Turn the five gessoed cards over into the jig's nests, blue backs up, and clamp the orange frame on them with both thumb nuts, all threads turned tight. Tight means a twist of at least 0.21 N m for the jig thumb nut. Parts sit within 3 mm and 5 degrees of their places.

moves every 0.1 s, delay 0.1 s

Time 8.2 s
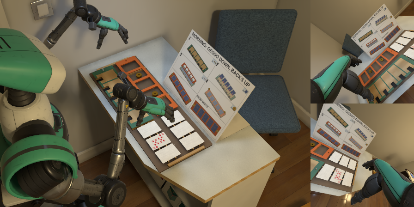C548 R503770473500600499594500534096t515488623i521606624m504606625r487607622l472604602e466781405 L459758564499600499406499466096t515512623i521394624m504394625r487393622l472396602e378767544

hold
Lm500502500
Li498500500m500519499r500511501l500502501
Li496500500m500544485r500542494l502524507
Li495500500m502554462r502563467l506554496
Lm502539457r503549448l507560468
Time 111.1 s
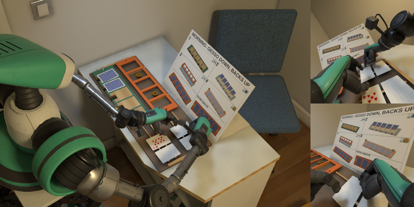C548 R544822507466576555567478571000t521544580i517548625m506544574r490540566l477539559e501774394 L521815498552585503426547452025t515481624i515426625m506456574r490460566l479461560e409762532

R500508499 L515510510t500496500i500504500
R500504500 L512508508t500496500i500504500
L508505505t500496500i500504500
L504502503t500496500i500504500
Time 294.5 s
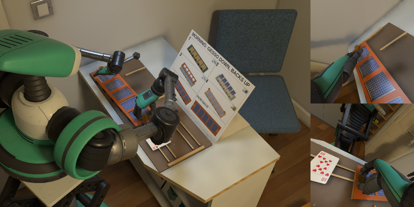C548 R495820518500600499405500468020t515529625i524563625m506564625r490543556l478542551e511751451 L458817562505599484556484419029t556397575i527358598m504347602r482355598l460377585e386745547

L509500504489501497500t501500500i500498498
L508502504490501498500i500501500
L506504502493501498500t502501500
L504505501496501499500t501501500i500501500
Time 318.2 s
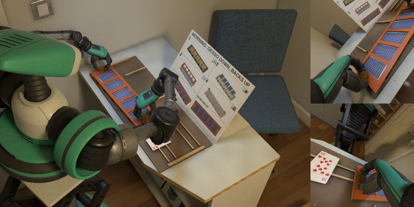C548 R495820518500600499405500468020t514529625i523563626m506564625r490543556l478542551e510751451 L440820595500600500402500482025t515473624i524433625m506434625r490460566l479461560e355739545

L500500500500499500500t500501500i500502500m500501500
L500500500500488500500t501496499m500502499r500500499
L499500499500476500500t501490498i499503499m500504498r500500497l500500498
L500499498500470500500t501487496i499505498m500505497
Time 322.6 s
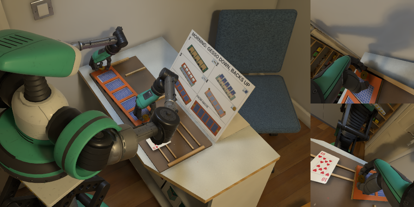C548 R495820518500600499405500468020t514529625i523563626m506564625r490543556l478542551e511751451 L440820594500600500600500493036t515479625i524428626m506428626r490460566l479461560e401751541

L504486496499504499500e492493506
L509483491498509498500
L515484485497514497500
L522489479496519496500
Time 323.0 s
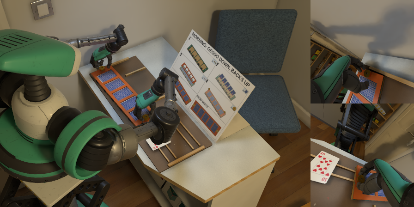C548 R495820518500600499405500468020t514529625i523563626m506564625r490543556l478542551e511751451 L443814592502600498599498485036t515479625i524428626m506428626r490460566l479461560e398749543

L526494475495523495500
L529499472495527495500
L530502471495528494500
L531505471495528494500
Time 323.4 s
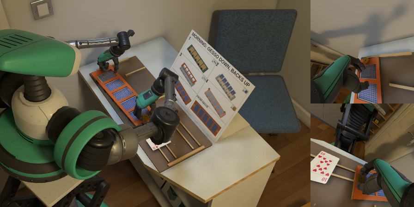C548 R495820518500600499405500468020t514529625i523563626m506564625r490543556l478542551e510751451 L454812581507599491588490454036t515479625i524428626m506428626r490460566l479461560e394749544

L530506473494526494500
L527507475495524495500e502501499
L523507479496520496500
L518506484497516496500
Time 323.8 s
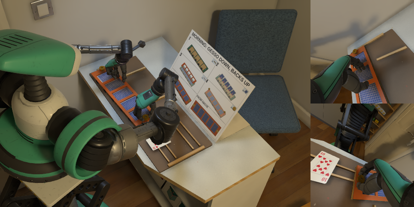C548 R495820518500600499405500468020t514529625i523563626m506564625r490543556l478542551e510751451 L465815570509598481566480428036t515479625i524428626m506428626r490460566l479461560e394751543

L513504489497511497500
L506502494
L502500498500502499500
hold
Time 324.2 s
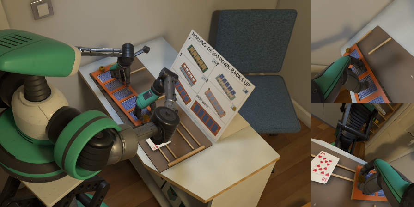C548 R495820518500600499405500468020t514529625i523563626m506564625r490543556l478542551e510751451 L470816566509597477555476420036t515479625i524428626m506428626r490460566l479461560e395751543

L500500500500500500500
hold
hold
hold
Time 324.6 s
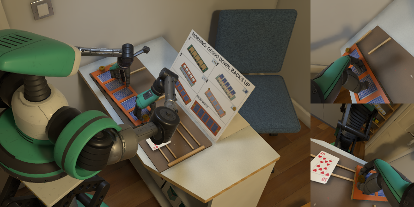C548 R495820518500600499405500468020t514529625i523563626m506564625r490543556l478542551e510751451 L470816566509597477555476420036t515479625i524428626m506428626r490460566l479461560e395752543

Lt508496500i500493500m500498500
Lt533481496i501475498m500484502r500503508l500501502
Lt549461483i502447486m500459501r498485541l499498521
Lt542444466i502443475m499438488r493437552l491471542
Lt512439456i501461476m498444479r493403525l482426529
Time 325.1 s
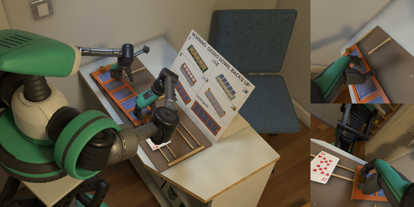C548 R495820518500600499405500468020t514529625i523563626m506564625r490543556l478542551e510751451 L470816566509597477555476420045t559452615i526386619m506396629r489456596l478462575e395752543

Lt490455467i500483486m498469482r495419493l483423501
Lt486477483i500492492m499488490l488451482
Lt490493496m500492492r500489491l498484487
Lt495497499m500494493r500492492l500495495
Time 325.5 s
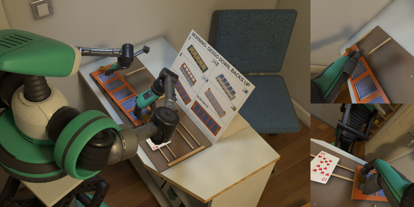C548 R495820518500600499405500468020t514529625i523563626m506564625r490543556l478542551e510751451 L470816566509597477555476420028t559398575i526357598m504352608r483362605l460380588e395752543

L500500501499500499500
L500501502497500497500
L500503503495499496500
L501504504495499496500t501500500
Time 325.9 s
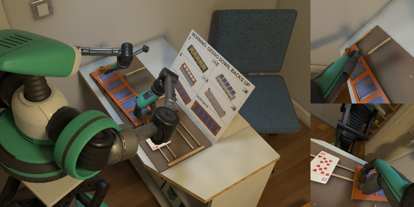C548 R495820518500600499405500468020t514529625i523563626m506564625r490543556l478542551e510751451 L470817567512596474555472421029t556396574i527356596m504347602r482355598l460377585e395752543

L502504504496500497500
Rt503512497m500493498 L503504503497500498500
L503504502t499500500
L503502502t498499500
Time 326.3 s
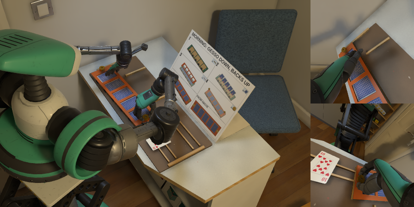C548 R495820518500600499405500468020t514529625i523563626m506564625r490543556l478542551e510751451 L471819568515594469554466423030t557397574i527356596m504347602r482355598l460377585e394752543

L503500502
L504499502t499500500
hold
L502499501
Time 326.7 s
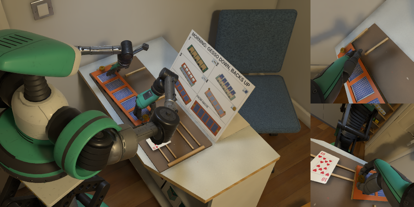C548 R495820518500600499405500468020t515528625i523563626m506564626r490543556l478542551e510751451 L472819569515594469554466423029t555396574i527356596m504347602r482355598l460377585e396752542

hold
hold
L501500500
hold
Lm500501502
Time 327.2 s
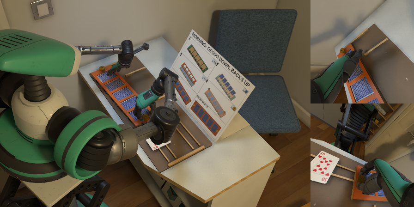C548 R495820518500600499405500468020t515528625i523563626m506564626r490543556l478542551e510751451 L472819569515594469554466423030t556397574i527356596m504347601r482355598l460377585e396752542

hold
Lm501500501
Lm501500499
L501500501m501499499
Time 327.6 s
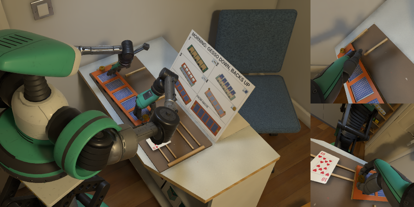C548 R495820518500600499405500468020t515528625i523563626m506564626r490543556l478542551e510751451 L472819569515594469554466423030t556397574i527356596m504347603r482355598l460377585e396752542

hold
L500499500
L498498498m501499498
L495498496
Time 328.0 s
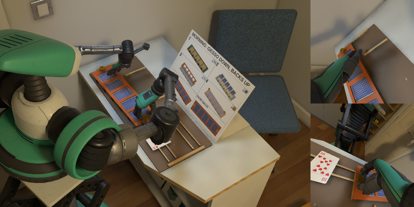C548 R495820518500600499405500468020t515528625i523563626m506564626r490543556l478542551e510751451 L472819569515594469554466423030t556397574i527356596m504346602r482355598l460377585e397752542

L493498494m500501500
L490498492
L488498490
L487499489
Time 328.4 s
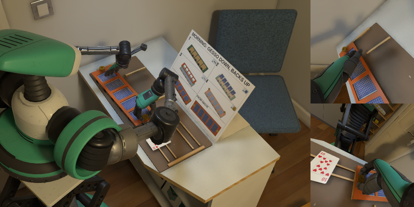C548 R495820518500600499405500468020t515528625i523563626m506564626r490543556l478542551e510751451 L469818567515594469554466423030t556397574i527356596m505347602r482355598l460377585e393753543

L487501489
L488502490e486499503
L491503492
L494503495
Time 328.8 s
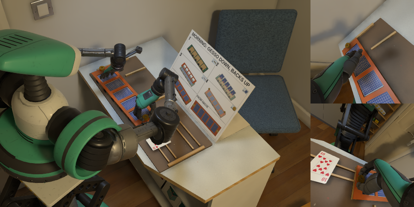C548 R495820518500600499405500468020t515528625i523563626m506564626r490543556l478542551e510751451 L464818563516594469554466423030t556397574i527356596m505347602r482355598l460377585e387753544

L497503496
Rt501512497i499492497 L498504498
L498503499
L497503499m500499500
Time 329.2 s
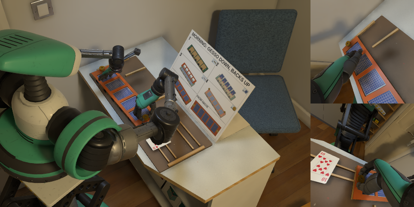C548 R495820518500600499405500468020t514528625i523563625m506564626r490543556l478542551e511751451 L463820562515594469554466423030t556397574i527356596m505347601r482355598l460377585e385753544

L496502497
L495501496m499501502
L494501496
L494501495m498503503
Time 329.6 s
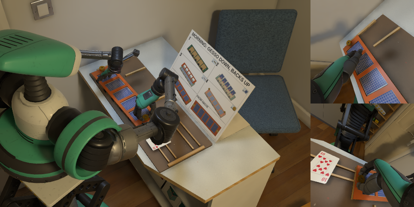C548 R495820518500600499405500468020t514528625i523563625m506564626r490543556l478542551e511751451 L461820561515594470554467423031t556397574i527356596m506345600r483355598l460377585e384754544

L494501495
L494501494m498502502
L495501495m498502503
L495501495m498502503
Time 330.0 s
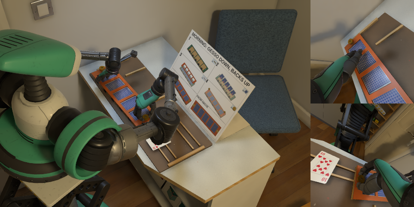C548 R495820518500600499405500468020t514528625i523563625m506564626r490543556l478542551e511751451 L459820559515594470554467423030t556397574i527356596m505346601r483355598l460377585e381754544

L496501496m498503503
L496501496m498503503
L497501496
L497501496
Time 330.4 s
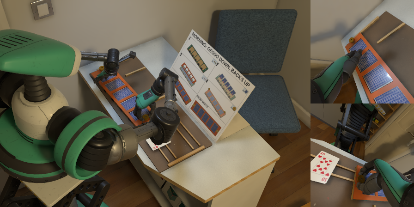C548 R495820518500600499405500468020t514528625i523563625m506564626r490543556l478542551e511751451 L458820558515594470554467422030t556397574i527356596m506346601r483355598l460377585e380754544

hold
Lm495503504
Lm494504504
Lm493504504
hold
L500500499m492504504
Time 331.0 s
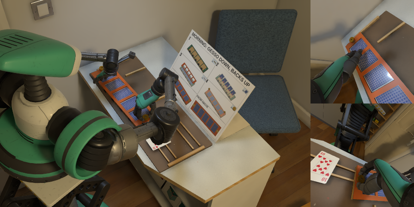C548 R495820518500600499405500468020t514528625i523563625m506564626r490543556l478542551e511751451 L457820557515594470553467422030t556397574i527356596m507346601r483355598l460377585e379754544

L502498500
L503497501m492504504
L503495501m494504504
L505495504
L509496507m497503503
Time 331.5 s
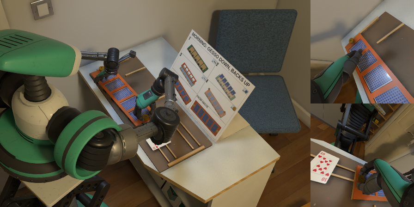C548 R495820518500600499405500468020t514528625i523563625m506564626r490543556l478542551e511751451 L458819558515594469553466422029t556397574i527356596m502348603r483355598l460377585e380754544

L515497512m498500501
L519498515m504497497
L521499517m505497497
L520500516m504498497
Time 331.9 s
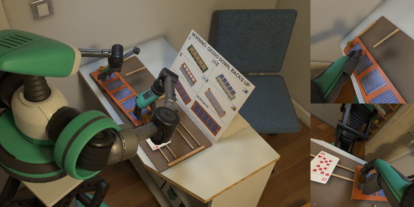C548 R495820518500600499405500468020t514528625i523563625m506564626r490543556l478542551e511751451 L463818562515594469554466423029t556397574i527356596m500349605r483355598l460377585e385753544

L517501513
L513502510m501499499
Rt503512497m500493497 L509502507
L506501504e507496500
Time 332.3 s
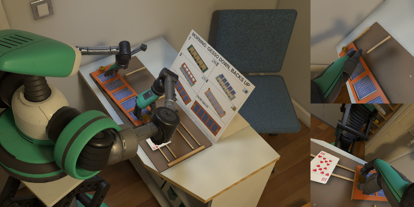C548 R495820518500600499405500468020t514528625i523563625m506564626r490543556l478542551e511751451 L470818567515594469554466423030t556397574i527356596m504347602r483355598l460377585e394753543

L504500503
L504499502
L503500501
hold
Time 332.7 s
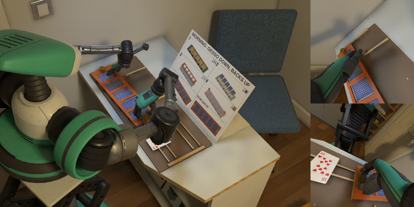C548 R495820518500600499405500468020t514528625i523563625m506564625r490543556l478542551e511751451 L472819569515594469554466423030t556397574i527356596m504346602r483355598l460377585e396752542

L501500501
hold
L499499499
L497498497
L493498495
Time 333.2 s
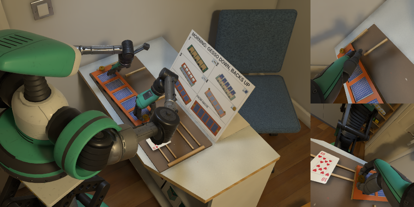C548 R495820518500600499405500468020t514528625i523563625m506564625r490543556l478542551e511751451 L472819569515594469554466423030t556397574i527356596m503346602r483355598l460377585e397752542

L490498492
L487498489
L485498487
L484500487
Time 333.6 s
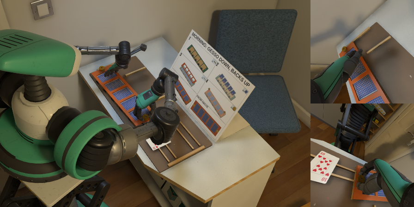C548 R495820518500600499405500468020t514528625i523563625m506564625r490543556l478542551e511751451 L469818567516594469554466423030t556397574i527356596m504346602r483355598l460377585e392752543

L485501487
L488502489
L490503491
L493503494
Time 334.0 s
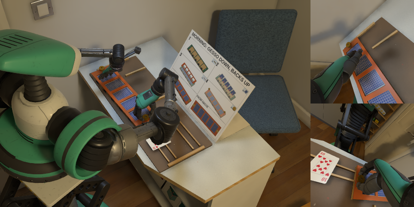C548 R495820518500600499405500468020t514528625i523563625m506564625r490543556l478542551e511751451 L463818562516594469554466423030t556397574i527356596m504346602r483355598l460377585e385753544

L497503497
L499503499
L499503499
L498502497
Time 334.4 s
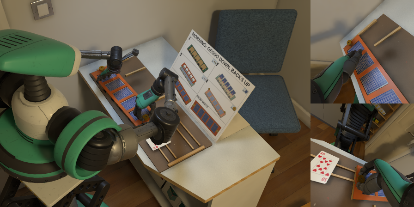C548 R495820518500600499405500468020t514528625i523563625m506564625r490543556l478542551e511751451 L461820560515594469554466423030t556397574i527356596m504346602r483355598l460377585e383754544

L496502497
L495501497m499501501
L495501497m498502502
L495501496
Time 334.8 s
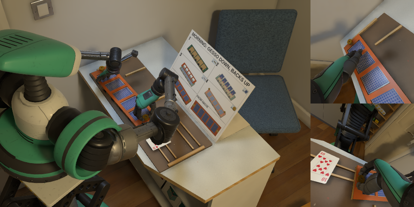C548 R495820518500600499405500468020t514528625i523563625m506564625r490543556l478542551e511751451 L460820560515594470554466423031t556397574i527356596m506345600r483355598l460377585e382754544

L496501496
L496500496m498502503
L497500496m498503503
L497501497
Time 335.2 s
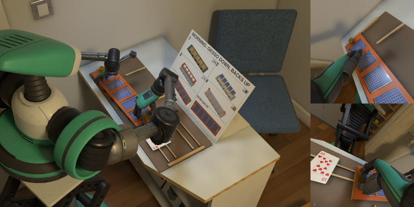C548 R495820518500600499405500468020t514528625i523563625m506564625r490543556l478542551e511751451 L458820558515594470554467423031t556397574i527356596m505345600r483355598l460377585e380754544

L498501497m498503503
Lm497503504
hold
L499501499m496504504
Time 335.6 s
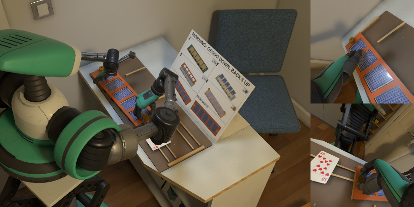C548 R495820518500600499405500468020t514528625i523563625m506564625r490543556l478542551e511751451 L457820557515594470554467422030t556397574i527356596m506346601r483355598l460377585e379754544

Lm495504504
Lm495504504
L500500499m494504504
L501499500
L502498501m494504505
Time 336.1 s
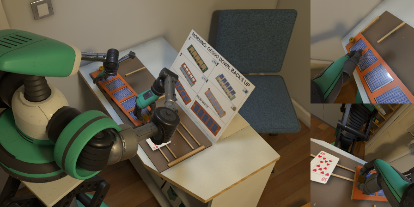C548 R495820518500600499405500468020t515528625i523563625m506564625r490543556l478542551e511751451 L457820558515594470553467422030t556397574i527356596m506347602r483355598l460377585e379754544

L503496501m494504505
Rt501513497i499493498 L504495502m495503504
L507495506e506495502
L509496511500499499500m498502502
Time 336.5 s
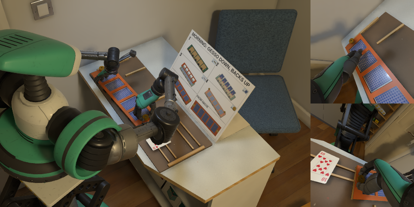C548 R495820518500600499405500468020t514528625i523563625m506564625r490543556l478542551e511751451 L458819558515594469554466423029t556397574i527356596m502349605r483355598l460377585e380754544

L512497516501499498500m501499498
L514498519502499497500m504497496
L515499520503498497500
L513500518503498497500
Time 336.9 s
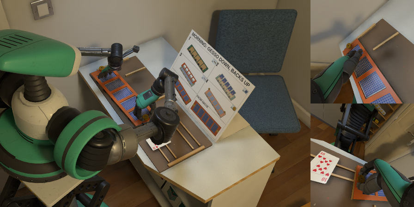C548 R495820518500600499405500468020t514528625i523563625m506564625r490543556l478542551e511751451 L463818565518594471554466423029t556397574i527356596m503348603r483355598l460377585e384753544

L511502514m501499499
L508503511
L505503506501500499500
L501502502
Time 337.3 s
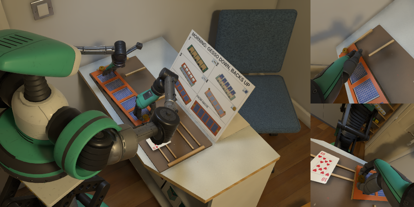C548 R495820518500600499405500468020t514528625i523563625m506564625r490543556l478542551e511751451 L467819570520594472554466423030t556397574i527356596m504347602r483355598l460377585e388753544

L499502499
L498502498
L498502497
L497501497
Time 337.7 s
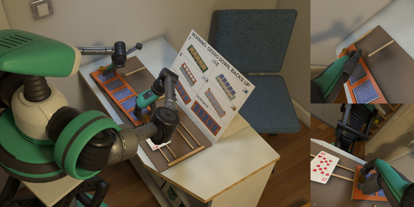C548 R495820518500600499405500469020t514529625i523563625m506564625r490543556l478542551e511751451 L467820570521594473554466423030t556397574i527356596m505346601r483355598l460377585e388753544

L497501498m499501501
L496500498
L497500497
Rt503513497 Lm499501502
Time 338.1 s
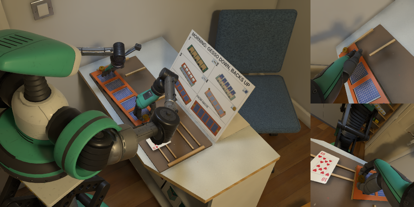C548 R495820518500600499405500468020t514529625i523563625m506564625r490543556l478542551e511751451 L466820570521594474554467423030t556397574i527356596m505346601r483355598l460377585e387753544

L499500499
hold
Lm498500500
Lm498500500
hold
L501499499m499500500
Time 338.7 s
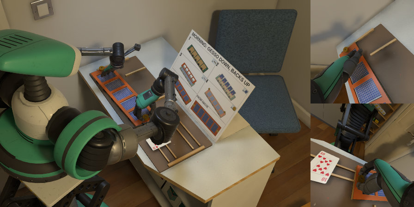C548 R495820518500600499405500468020t514529625i523563625m506564625r490543556l478542551e511751451 L465820569521594474554467423030t556397574i527356596m504346601r483355598l460377585e386753544

L501497500
L501495500m499501500
L501492500m500501501
L500489500
L499485501m501500500
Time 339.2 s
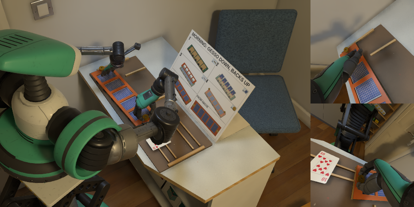C548 R495820518500600499405500468020t514529625i523563625m506564625r490543556l478542551e511751451 L466818569521594473554466423030t556397574i527356596m503347602r483355598l460377585e386753544

L497483503
L496482504
L495484504e495491504
L496488504e496492504
